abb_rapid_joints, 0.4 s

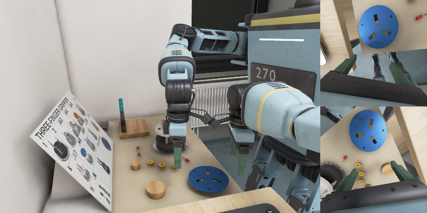R joints 106 2 -120 79 -74 63 95, 452 17 108, 0 0 -100, 40 91 0, 95. L joints 79 31 -93 126 -110 89 -109, 286 91 93, 0 0 -100, -41 -91 0, 95. Torso joints 520. Base. Camera 663 553 473, -26 -91 -33, -96 29 -4
T_ROB_R: MoveAbsJ [105.7,1.7,-120.0,78.9,-74.3,63.1,94.9], vmax, fine, tool0;
T_ROB_R: g_MoveTo 95.1;
T_ROB_L: MoveAbsJ [78.8,31.3,-93.1,126.2,-109.9,89.1,-108.9], vmax, fine, tool0;
T_ROB_L: g_MoveTo 94.7;
Set_torso [519.5];
Set_base [0.0,0.0,0.0];

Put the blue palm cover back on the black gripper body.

T_ROB_R: MoveAbsJ [104.8,0.8,-121.0,80.2,-75.5,61.5,98.9], vmax, fine, tool0;
